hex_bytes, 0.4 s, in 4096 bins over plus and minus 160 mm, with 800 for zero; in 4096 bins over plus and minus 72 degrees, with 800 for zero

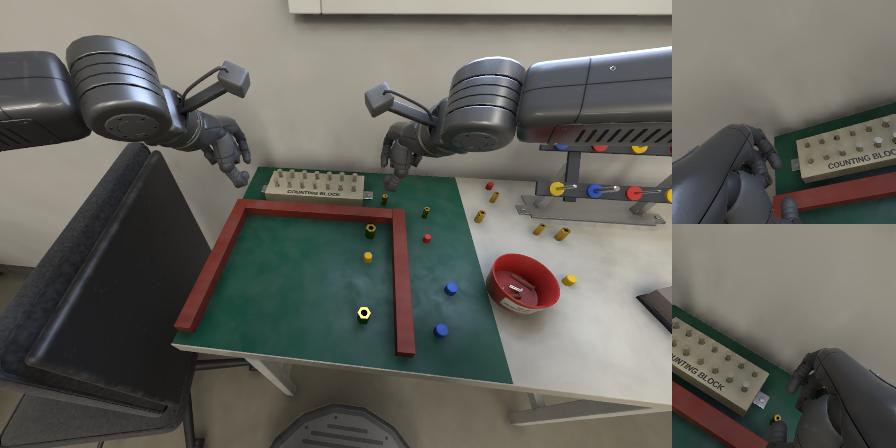R 83 311 377, -26 96 4, 1 -4 100, 18, tips 17 24 107, 17 70 108, 6 43 74, -10 40 65, -22 39 59. L -163 293 371, 23 97 3, 14 0 -99, 19, tips 17 -23 106, 17 -71 108, 6 -44 74, -10 -40 66, -22 -39 60. Base. Camera 406, -1 76 65, 100 2 0

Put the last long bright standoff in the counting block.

4A76D463F7BD8BD940CE78008008008008008008008008008008008138008008008068047FF800800800CDD800800800800800800800800800800800800800800800800800800
